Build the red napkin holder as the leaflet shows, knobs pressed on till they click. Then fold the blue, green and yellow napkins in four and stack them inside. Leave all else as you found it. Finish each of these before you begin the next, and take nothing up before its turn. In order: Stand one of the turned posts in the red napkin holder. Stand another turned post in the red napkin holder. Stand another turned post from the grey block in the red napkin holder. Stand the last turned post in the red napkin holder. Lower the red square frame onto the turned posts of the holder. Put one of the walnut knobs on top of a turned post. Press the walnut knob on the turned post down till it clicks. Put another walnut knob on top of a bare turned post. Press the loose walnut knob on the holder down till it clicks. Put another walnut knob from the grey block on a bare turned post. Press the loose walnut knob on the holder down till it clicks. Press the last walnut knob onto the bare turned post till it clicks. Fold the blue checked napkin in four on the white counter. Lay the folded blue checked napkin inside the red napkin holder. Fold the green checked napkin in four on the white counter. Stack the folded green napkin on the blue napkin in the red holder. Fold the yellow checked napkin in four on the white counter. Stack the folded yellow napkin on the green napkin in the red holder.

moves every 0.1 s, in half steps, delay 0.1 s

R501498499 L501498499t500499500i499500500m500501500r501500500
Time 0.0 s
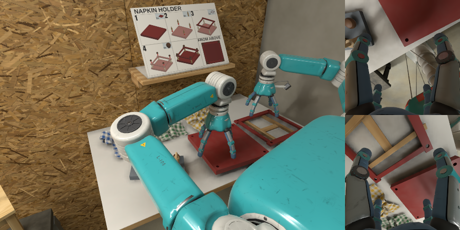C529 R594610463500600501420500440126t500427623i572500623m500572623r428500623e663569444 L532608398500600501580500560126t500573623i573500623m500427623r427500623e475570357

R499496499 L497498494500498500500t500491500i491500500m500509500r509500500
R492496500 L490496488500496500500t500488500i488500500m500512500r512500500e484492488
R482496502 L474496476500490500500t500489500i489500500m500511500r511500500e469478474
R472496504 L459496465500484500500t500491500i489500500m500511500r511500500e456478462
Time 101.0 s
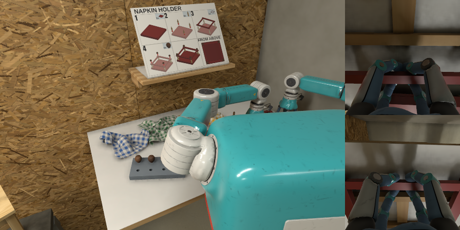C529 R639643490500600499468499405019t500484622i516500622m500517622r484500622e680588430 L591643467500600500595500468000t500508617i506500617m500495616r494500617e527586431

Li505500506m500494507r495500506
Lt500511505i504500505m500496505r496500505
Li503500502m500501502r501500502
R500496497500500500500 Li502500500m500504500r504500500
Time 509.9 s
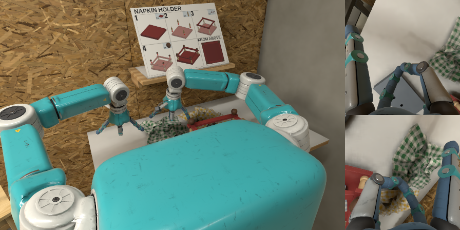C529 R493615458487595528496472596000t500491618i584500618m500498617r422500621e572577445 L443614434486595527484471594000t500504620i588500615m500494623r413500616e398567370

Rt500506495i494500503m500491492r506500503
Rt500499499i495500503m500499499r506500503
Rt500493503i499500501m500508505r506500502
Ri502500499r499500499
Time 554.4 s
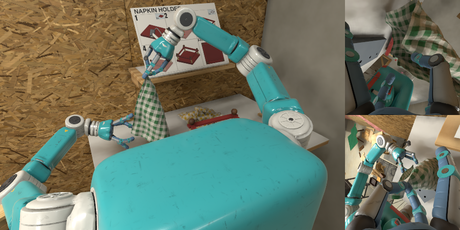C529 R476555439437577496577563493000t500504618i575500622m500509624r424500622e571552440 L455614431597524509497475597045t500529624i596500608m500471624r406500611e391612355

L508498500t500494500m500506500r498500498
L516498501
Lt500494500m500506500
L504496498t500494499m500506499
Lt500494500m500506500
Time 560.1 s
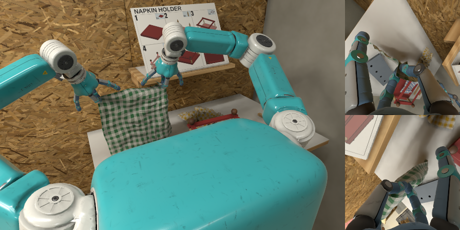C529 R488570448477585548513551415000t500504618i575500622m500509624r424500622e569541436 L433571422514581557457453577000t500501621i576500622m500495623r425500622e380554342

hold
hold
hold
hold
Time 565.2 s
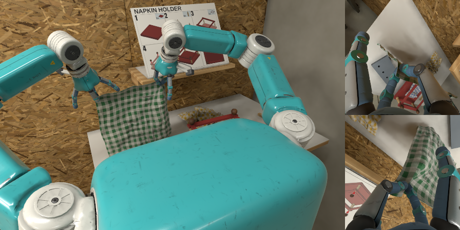C529 R488570448478587545407496463000t500504618i575500622m500509624r424500622e569542436 L432570421505588547459459581000t500501621i576500622m500495623r425500622e384550346

R500496497497510506500
R501496499498516509500
R503496497495522512500
R503496497493526513500
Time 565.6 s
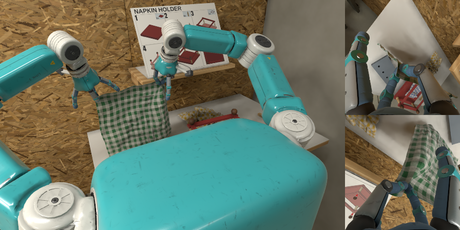C529 R488569448478587545405491472000t500504618i575500622m500509624r424500622e569542436 L432570421505588547459459581000t500501621i576500622m500495623r425500622e384550346

R501498499492528514500
R500498497492530514500
R500496497494530516500
R501496499494528516500
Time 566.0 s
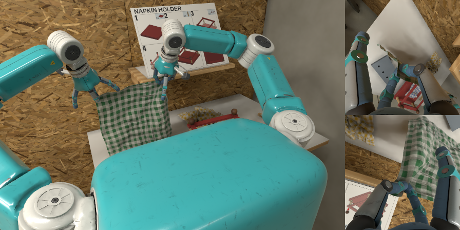C529 R488569448478587545403477496000t500504618i575500622m500509624r424500622e569542436 L432570421505588547459459581000t500501621i576500622m500495623r425500622e384550346

R501496499492528514500
R501496499492530514500
R501496499495530514500e503494497
R501496499495528514500
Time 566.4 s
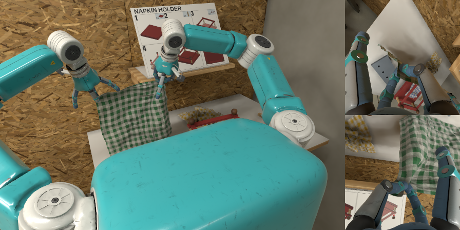C529 R488569448478587545407467518000t500504618i575500622m500509624r424500622e569542436 L432570421505588547459459581000t500501621i576500622m500495623r425500622e384550346

R503496497492528514500
R501496499492530514500
R501496499494530516500
R501496499495528514500
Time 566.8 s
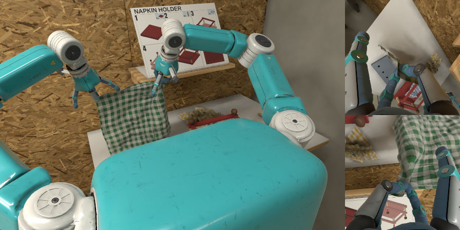C529 R488569448478587545418459540000t500504618i575500622m500509624r424500622e569542436 L432570421505588547459459581000t500501621i576500622m500495623r425500622e384550346

R503496500495524512500
R503496500495518509500
R501498499497512506500
R503498500500506503500
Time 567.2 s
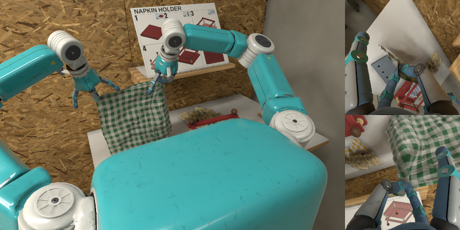C529 R488569448478587545427455551000t500503618i575500622m500509624r424500622e569542436 L432570421505588547459459581000t500501621i576500622m500495623r425500622e384550346

Rt500527471
hold
hold
hold
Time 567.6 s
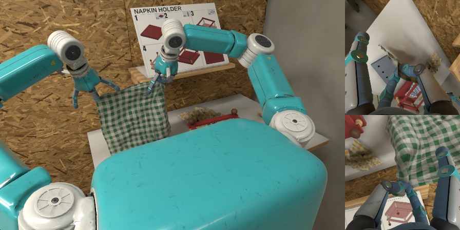C529 R488569448478586545428454552000t500503618i575500622m500509624r424500622e569542436 L432570421505588547459459581000t500501621i576500622m500495623r425500622e384550346

hold
hold
hold
hold
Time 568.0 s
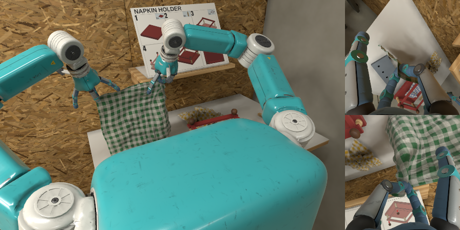C529 R488569448478586545428454552000t500503618i575500622m500509624r424500622e569542436 L432570421505588547459459581000t500501621i576500622m500495623r425500622e384550346

hold
hold
hold
hold
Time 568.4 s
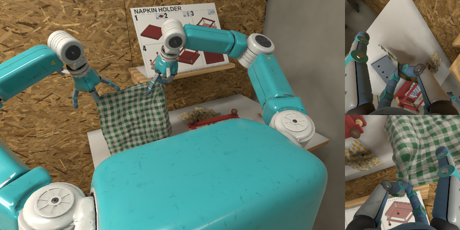C529 R488569448478586545428454552000t500503618i575500622m500509624r424500622e569542436 L432570421505588547459459581000t500501621i576500622m500495623r425500622e384550346

hold
R503500500501502501500 L499502499500498503500
R501506501507502504500 L500508500
R500514503513502507500 L500516503500498506500
R499518507517504511500 L499522507502498507500e500502503
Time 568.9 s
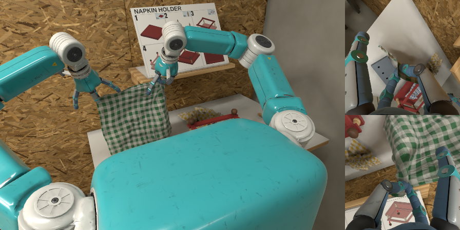C529 R488570448476584548430451551000t500503618i575500622m500509624r424500622e569542436 L432572422504588548459458581000t500501621i576500622m500495623r425500622e384550347

R498524509519506512500 L498528509502498507500e500504503
R496526510520506513500 L496530510503498508500
R491528513520504513500 L492532514505498507500
R488530516520504513500 L488530516505498507500
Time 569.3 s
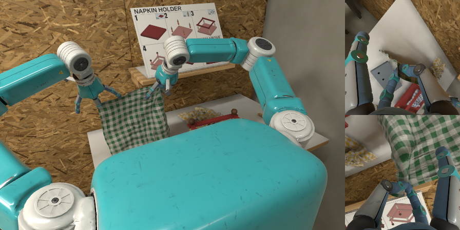C529 R486576451470573562438436546000t500503618i575500622m500509624r424500622e571546438 L431579425498587550460454579000t500501621i576500622m500494623r425500622e384552348

R484534518520504513500e498518509 L485530516506500508500
R484534518519504515500 L482530519507500507500
R484532518516504512500 L482528519506498505500
R484532520513504512500 L482528519504498504500
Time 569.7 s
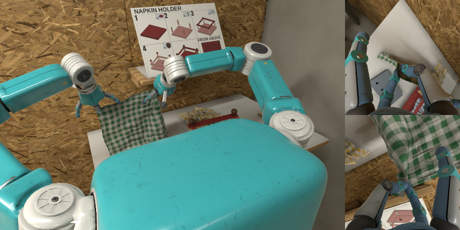C529 R483583455466562571445426539000t500503618i575500622m500509624r424500622e570549439 L428585429494585553462449577000t500501621i576500622m500494623r425500622e383555349

R484532523510502509500 L482528522504498504500
R485530525506502505500 L484528523503498506500
R487530526502502504500 L485528525502500504500
R488528527502502504500 L487528526503500503500
